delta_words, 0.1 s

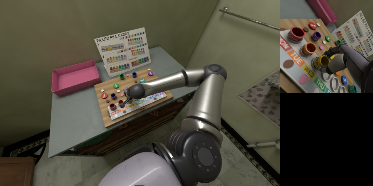R -72 511 318, 0 100 0, -52 0 85, 29, tips 13 16 105, 20 57 105, 5 57 105, -8 36 47. Base. Head -26 55. Camera 590, 0 82 57, 100 0 0

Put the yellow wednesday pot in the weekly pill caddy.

R right 1 down 11 away 1 close 15t501516497i499494499m500492497r500500500 B500500500
